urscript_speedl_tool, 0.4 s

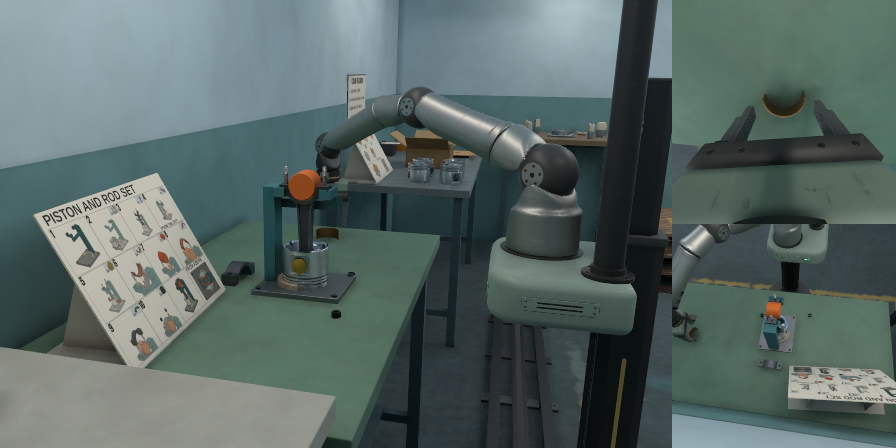R -19 433 1791, 0 100 0, -100 0 4, 85. Camera 1269, 0 24 97, 100 -1 0

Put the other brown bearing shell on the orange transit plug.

speedl(in_tool([-0.001, 0.001, 0.050, 0.02, -0.01, 0.00]), a=5)
rq_move(59)
